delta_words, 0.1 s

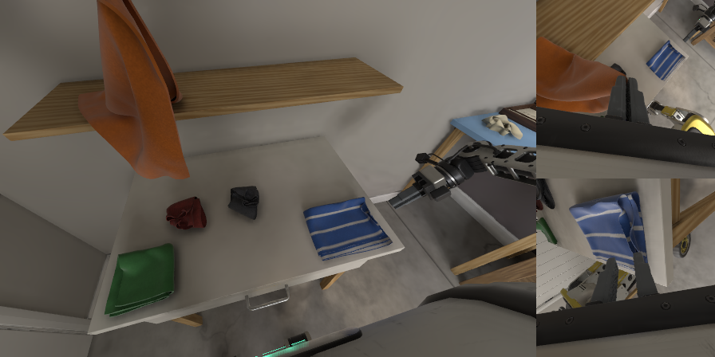R 369 462 311, -68 71 -17, 69 71 16, 22. L -167 -12 265, 43 79 44, 71 1 -70, 3. Base. Head -14 49. Camera 1344, 0 75 66, 100 0 0

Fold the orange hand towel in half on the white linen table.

R right 0 L right 12 down 10 near 13 tipnear 3 cw 4 tipleft 3 open 1
